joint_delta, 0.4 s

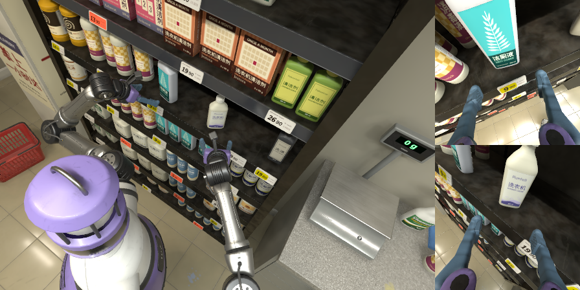R joints 100 -10 -79 82 -102 43 24, 405 306 1226, 19 84 -50, 98 -22 1, 90. L joints 110 138 -49 137 -84 94 28, 171 559 1244, 64 41 -65, 54 -84 0, 100. Torso joints 272. Camera 205 -209 1997, 22 54 -81, 97 -20 13

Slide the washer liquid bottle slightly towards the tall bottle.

done
